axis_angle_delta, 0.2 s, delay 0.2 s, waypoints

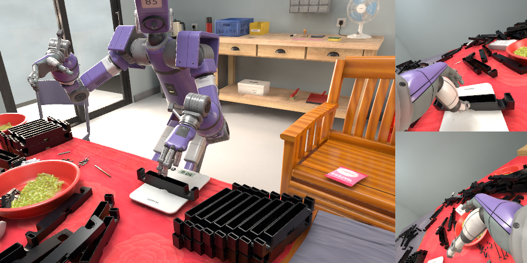R 552 -102 323, 24 89 -38, 95 -29 -9, 96, tips 15 -12 123, 21 106 124, 4 106 125, -13 107 122. L 542 350 92, 29 -19 -94, -92 -32 -22, 46, tips 15 -17 124, 24 -79 125, 6 -78 125, -10 -40 65. Camera 1169 872 557, -77 -50 -40, -53 85 -3

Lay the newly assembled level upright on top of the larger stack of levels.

right position: 0.0 0.0 0.0
left position: 0.0 0.1 -1.6; rotation: -0.15 -0.18 -0.97 19.9; gripper: 4.7; thumb: 0.0 0.2 0.0; index: 0.0 0.0 0.0; middle: 0.0 0.0 0.0; ring: 0.0 0.0 0.1
